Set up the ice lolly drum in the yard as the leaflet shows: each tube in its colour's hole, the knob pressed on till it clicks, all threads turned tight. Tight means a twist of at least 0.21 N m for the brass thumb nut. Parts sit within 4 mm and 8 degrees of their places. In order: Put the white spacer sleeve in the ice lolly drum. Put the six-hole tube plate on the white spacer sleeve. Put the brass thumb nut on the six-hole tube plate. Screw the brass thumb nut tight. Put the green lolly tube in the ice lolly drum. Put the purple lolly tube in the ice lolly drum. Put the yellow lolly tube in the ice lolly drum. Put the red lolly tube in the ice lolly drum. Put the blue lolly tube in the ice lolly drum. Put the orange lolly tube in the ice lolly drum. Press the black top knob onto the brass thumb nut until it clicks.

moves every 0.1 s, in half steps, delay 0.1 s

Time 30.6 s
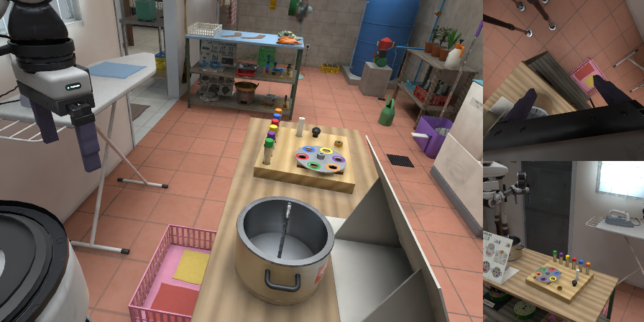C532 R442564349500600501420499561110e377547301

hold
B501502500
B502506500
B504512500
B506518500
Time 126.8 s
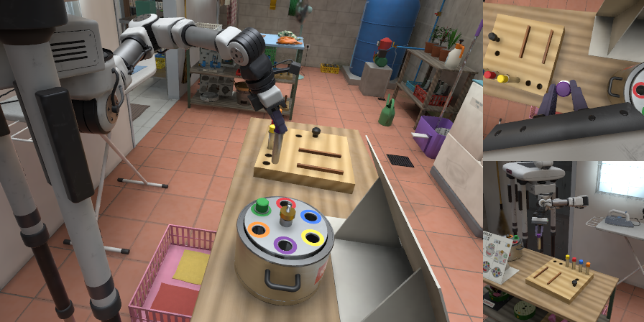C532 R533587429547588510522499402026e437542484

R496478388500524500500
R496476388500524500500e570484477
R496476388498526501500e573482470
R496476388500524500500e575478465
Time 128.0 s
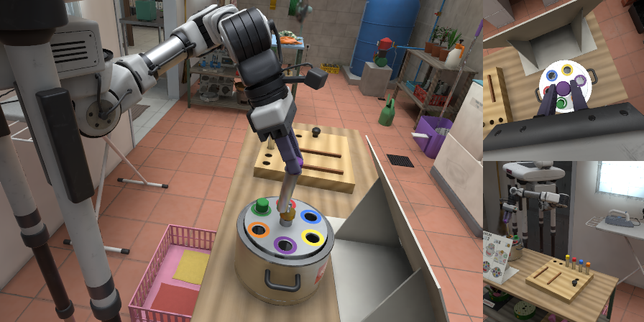C532 R529573361546588485470500405026e483531459

R497544449498518501500
R500544479500510500500
R499528496
hold
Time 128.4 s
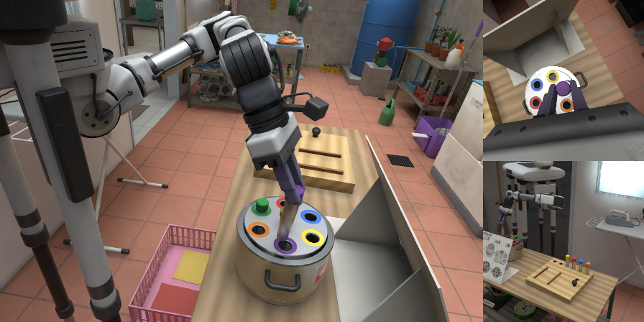C532 R529581351544588480460500409026e490534452

R500502500
hold
R500500500
R500496500499500496500
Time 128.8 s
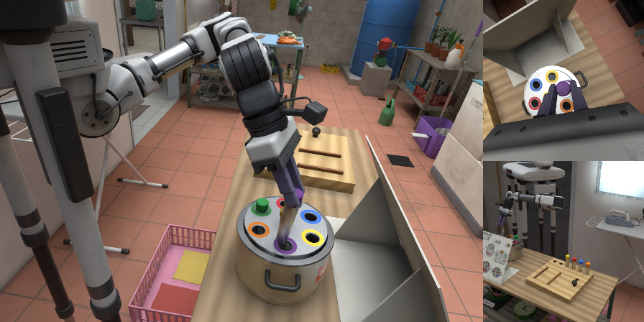C532 R529582351544588480460499409026e491534452

R500494500496500493500
R500498500495500491500
R501502502497500490500
hold
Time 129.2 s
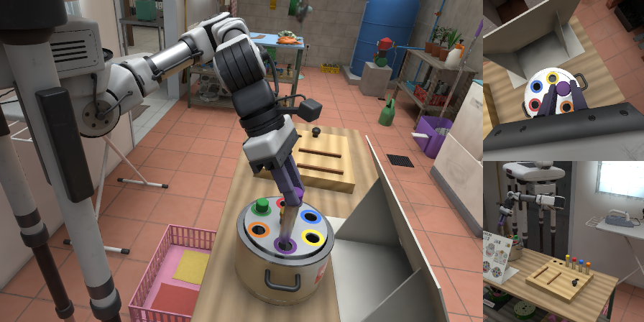C532 R529581351548585478459499409026e490534454

hold
R500500500
hold
R500500500498500501500
R500500500496500501500
R500502500492500500500
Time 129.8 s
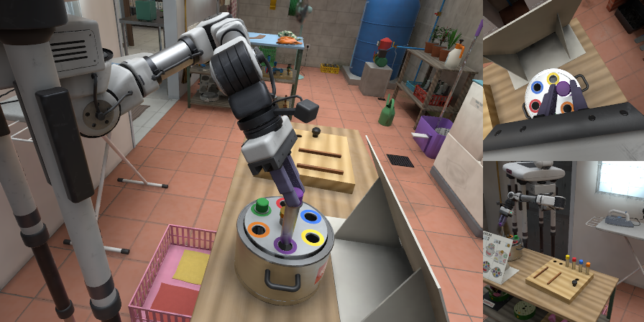C532 R529582351549584477459499409026e489535454

hold
hold
hold
R498510499
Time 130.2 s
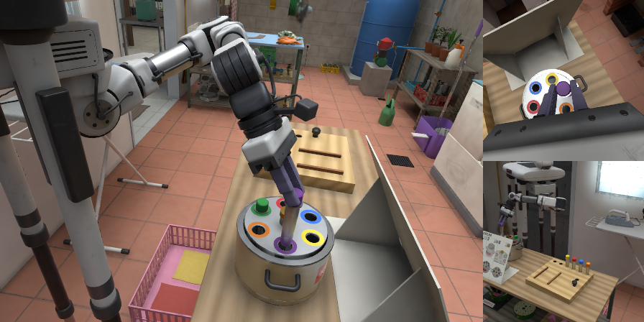C532 R529582351549583474459496409026e489537456

R498524501
R500542500
R501556498
R501566498
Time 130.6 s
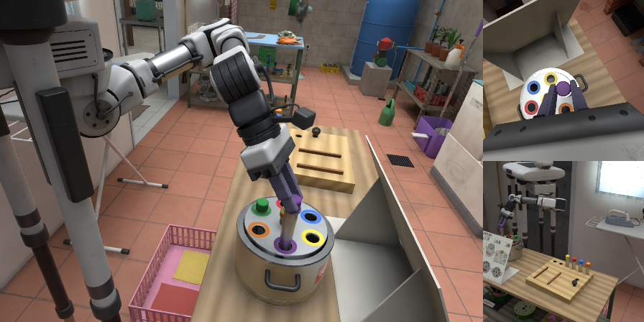C532 R529587351549583474459496409026e489538456

R499568498
R498564499
R499556498
R499544498
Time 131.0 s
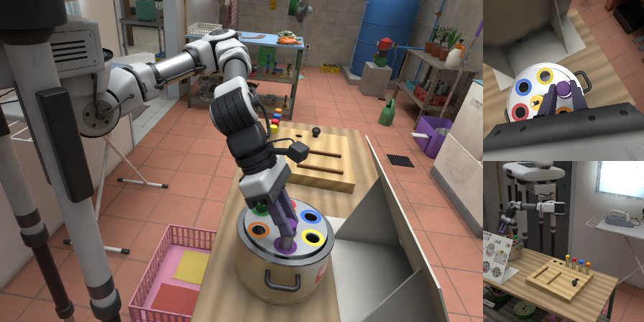C532 R529600351549583474459496409026e492544456

R499530498
R499516498
hold
hold
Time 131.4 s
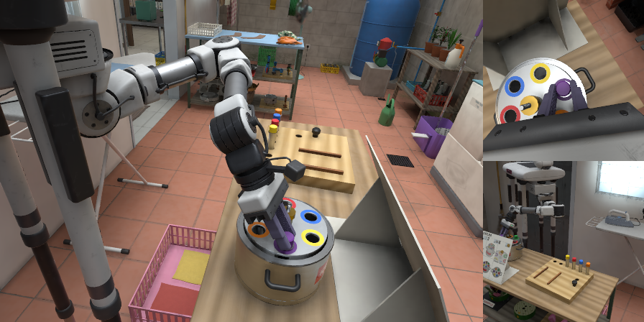C532 R529607350549583474459496409026e493548455

hold
R499500498500500500514
hold
hold
hold
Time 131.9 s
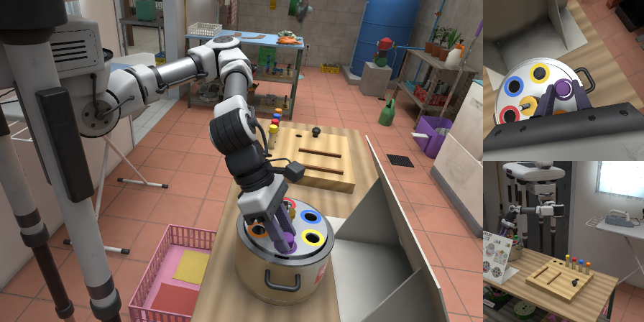C532 R529607350549583474459496409040e493548455

hold
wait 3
R497476503
R492450509501496502500
R494428523501488502500
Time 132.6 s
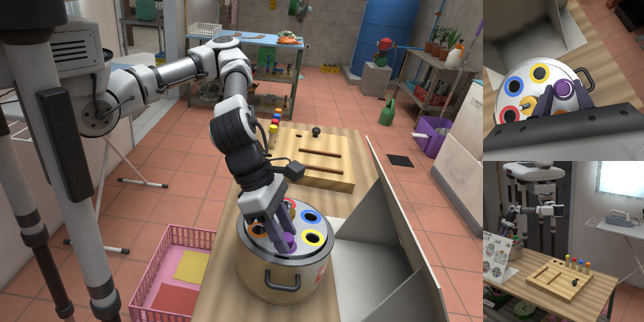C532 R528605350549583474459496409040e493547455

R497424540501482502500
R503448574500476500500
R503480601501474502500
R505502615501474502500
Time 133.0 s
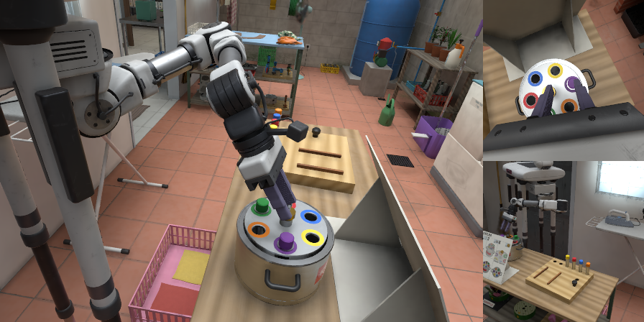C532 R528592359551584481470496405040e486540460

R505508617501474502500
R505510617501474502500
R504510618501474502500
R504512618502476501500
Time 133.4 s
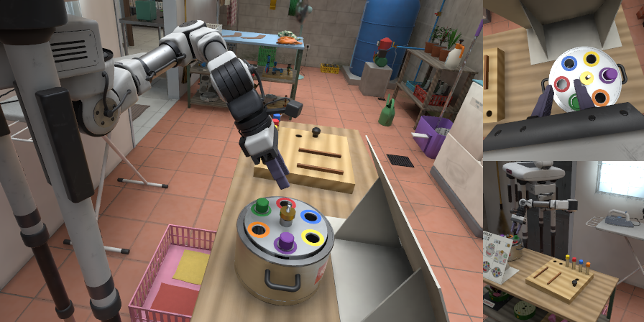C532 R529593383553584490489496401040e468543474

R503512616502476501500
R505510615502474501500
R503510616501474502500
R504510618501474502500
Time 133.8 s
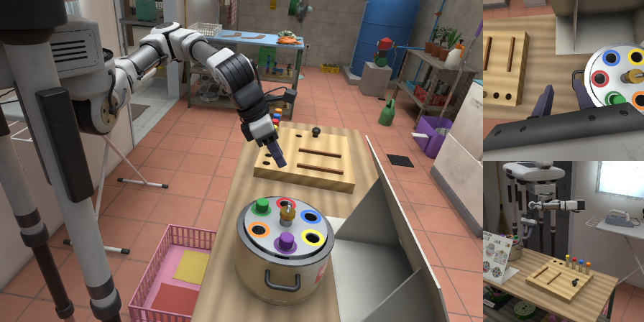C532 R530595407553585500507496400040e450546482

R504510618501474502500
R503510616501474502500
R501510616502476501500
R501510616502476501500
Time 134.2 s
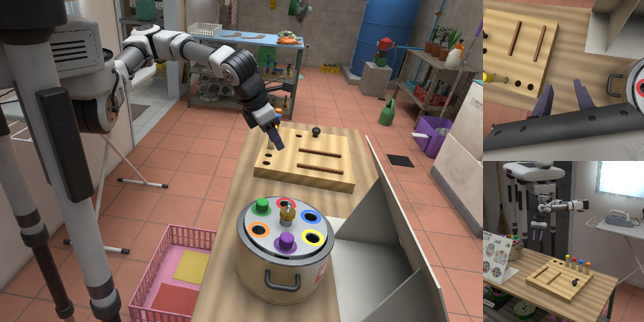C532 R532597431551586510525496403040e435549486

R503510616501474502500
R503510616501474502500
R503508616502474501500
R503508616502476501500
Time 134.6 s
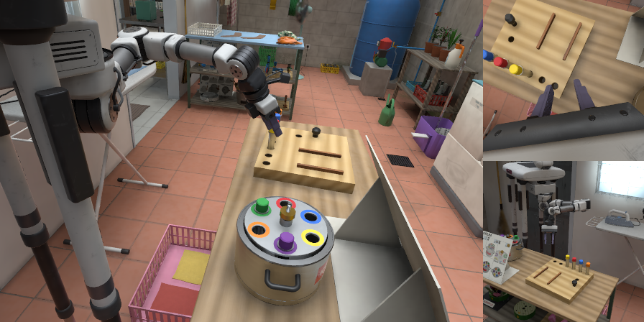C532 R533599455547586519542497409040e426551487

R500512615501476502500
R503516610501476502500
R504524599501476502500
R506534569502482499500
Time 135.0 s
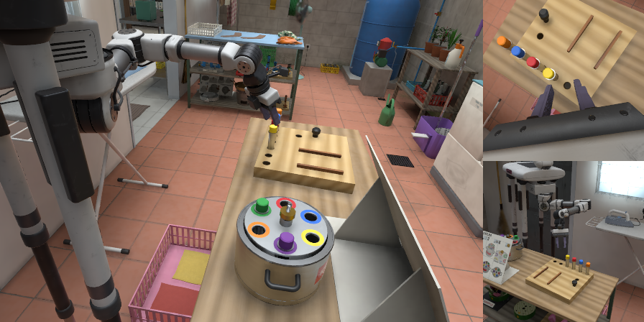C532 R534602479542587527557498418040e422553487

R507538538502488499500
R506526513
R503510503
hold
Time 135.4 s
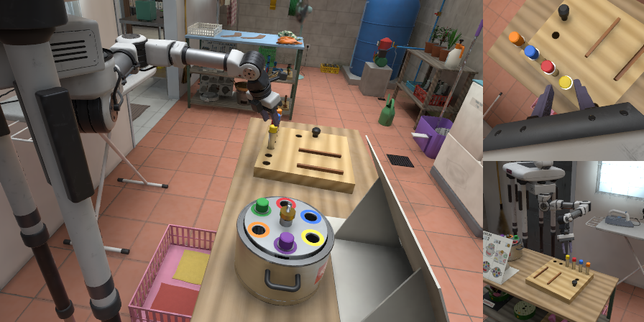C532 R535608489538587531565499424040e424556487

hold
R509512502
R516526506
R516534506
